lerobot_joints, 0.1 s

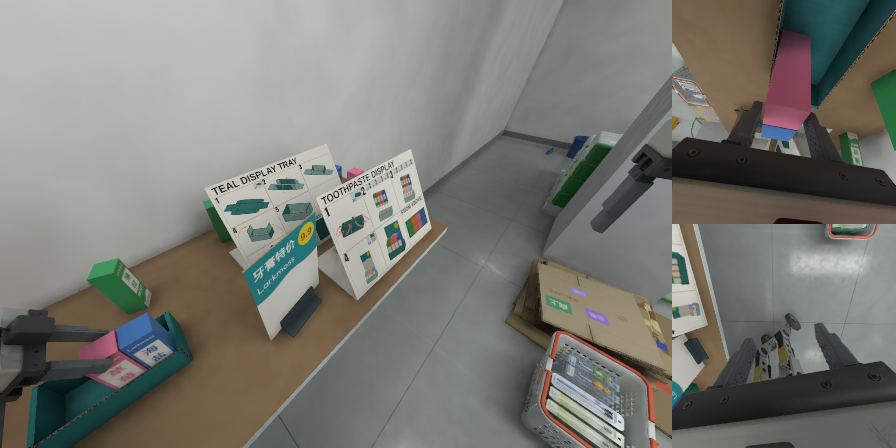R joints 125 82 -98 112 -74 113 -117, 331 -387 1168, 0 0 -100, -50 -86 0, 75. L joints 110 122 -121 125 -85 63 -47, 276 397 953, 34 -36 -87, 73 68 0, 54. Torso joints 472. Base. Head 0 40. Camera 125 0 1355, 77 0 -64, 0 -100 0
{"right_j1.pos": 125.5, "right_j2.pos": 82.3, "right_j3.pos": -97.9, "right_j4.pos": 112.4, "right_j5.pos": -74.4, "right_j6.pos": 113.2, "right_j7.pos": -116.7, "right_grip.pos": 68, "left_j1.pos": 109.8, "left_j2.pos": 122.1, "left_j3.pos": -121.1, "left_j4.pos": 124.6, "left_j5.pos": -85.2, "left_j6.pos": 62.7, "left_j7.pos": -47.0, "left_grip.pos": 49, "t1.pos": 471.9, "forward.pos": 0.0, "left.pos": 0.0, "turn_left.pos": 0.0, "pan.pos": 0.0, "tilt.pos": 40.1}

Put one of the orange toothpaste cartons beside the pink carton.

{"right_j1.pos": 125.3, "right_j2.pos": 82.4, "right_j3.pos": -98.1, "right_j4.pos": 112.6, "right_j5.pos": -74.7, "right_j6.pos": 112.8, "right_j7.pos": -116.7, "right_grip.pos": 68, "left_j1.pos": 111.3, "left_j2.pos": 120.6, "left_j3.pos": -115.3, "left_j4.pos": 125.6, "left_j5.pos": -84.7, "left_j6.pos": 68.4, "left_j7.pos": -38.7, "left_grip.pos": 49, "t1.pos": 474.4, "forward.pos": 0.0, "left.pos": 0.0, "turn_left.pos": 0.0, "pan.pos": 0.0, "tilt.pos": 40.1}
